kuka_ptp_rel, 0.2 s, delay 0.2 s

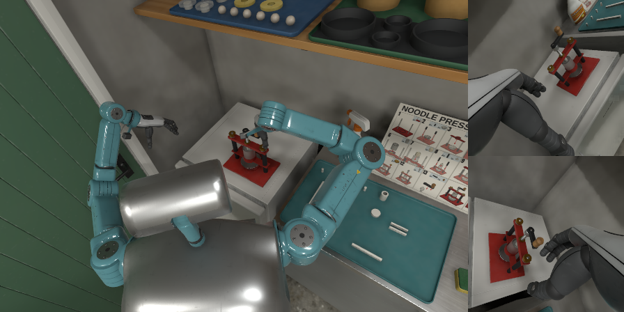R joints 101 49 -60 123 77 -102 62, 442 -193 306, 1 0 -100, 100 8 1, 50, tips 15 15 124, 24 79 125, 7 79 125. L joints 80 30 -31 81 78 -101 -21, 552 198 271, 0 0 -100, -50 86 0, 96, tips 15 12 123, 21 -106 124, 4 -106 125. Torso joints 342. Base. Camera -199 -162 986, 65 8 -76, -5 -99 -15

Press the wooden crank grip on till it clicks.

R: GRIP(50.1)
